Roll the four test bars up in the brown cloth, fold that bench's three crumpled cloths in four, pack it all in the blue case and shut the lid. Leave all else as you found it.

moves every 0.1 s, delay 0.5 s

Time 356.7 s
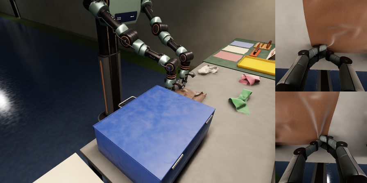C533 R555655478509599506434510425000t500494646i512504647m488505646e485567511 L582655511498600497434497425000t500507642i512506644m488506643e540566573

R499491499504500497500 L501490501495500505500
R499492500503500498500 L500492500496500504500
R499496501502500499500 L499495500
L499498501499500501500
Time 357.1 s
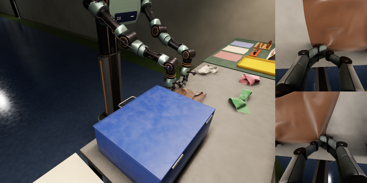C533 R556652478512599512435517426000t500494646i512505647m488505646e483568510 L582652511492599490435487425000t500507642i512506644m488506643e539570577

hold
hold
R498498501
hold
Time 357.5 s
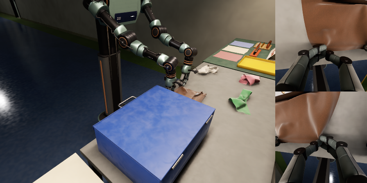C533 R556649478515598517436522426000t500494646i512505647m488505646e483568509 L582649510487598484436480426000t500507642i512506644m488506643e540571579

L499499503i500507494m500507495
hold
Lt500488494i500506495m500505496
Lt500495497i500502498m500501499
Lt500502500i500498500m500496501
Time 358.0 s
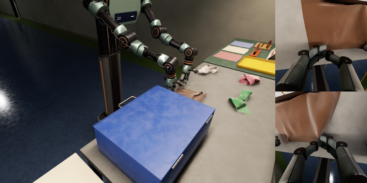C533 R556649478515597517436522427000t500494646i512505647m488505646e482568509 L582649510486598484436479426000t500507642i512506644m488506643e540571579

Lt500508502i500494502m500492503
Lt500508502i500494502
Lt500509502i500492503m500491503
L498500502501500499500t500512502i500485503m500484503
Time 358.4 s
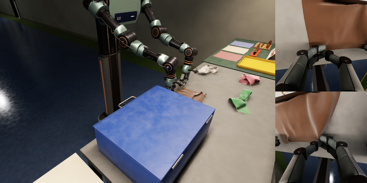C533 R556650478515597517436522427000t500494646i512505647m488505646e482568509 L582649511486598484436479426000t500506642i512503644m488504643e540572579

L498502503t500516502i500476502m500476502
L498502504501500499500t500515501i500476500m500476500
L498502504501500498500t500510501
L498501503502500498500
L498502503i500497500m500497500
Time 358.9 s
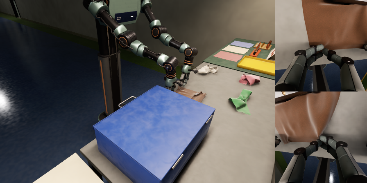C533 R556649478515597517436522427000t500494646i512505647m488505646e482568509 L582649511486598484436479426001t500515644i512496646m488496646e540572579

L498501503501500499500
Lt500499500
Lm500501500
L499499501
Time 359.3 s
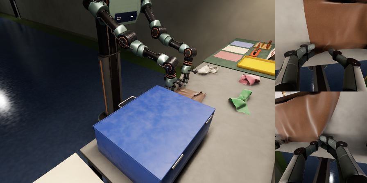C533 R556649478515597517436522427000t500494646i512505647m488505646e482568509 L582651512489598486435482426041t500530645i512472647m488472647e539572579

hold
hold
hold
hold
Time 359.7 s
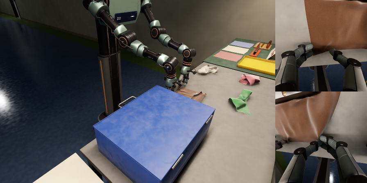C533 R556649478515597517436522427000t500494646i512505647m488505646e483568509 L582652513490599488435484426043t500530645i512470647m488471647e539573579

hold
hold
hold
hold
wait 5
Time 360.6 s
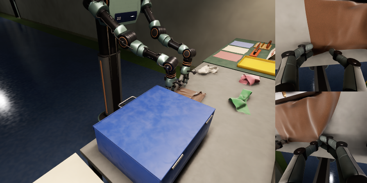C533 R556649478515597517436522427000t500494646i512505647m488505646e483568509 L582652512490599488435484426042t500530645i512470647m488471647e539572579

hold
hold
hold
hold
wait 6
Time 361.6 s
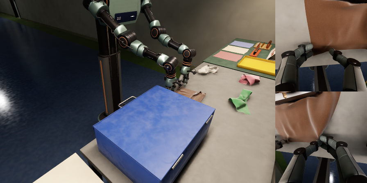C533 R556649478515597517436522427000t500494646i512505647m488505646e482568509 L582652512490599488435484426042t500530645i512470647m488471647e539572579

hold
hold
hold
hold
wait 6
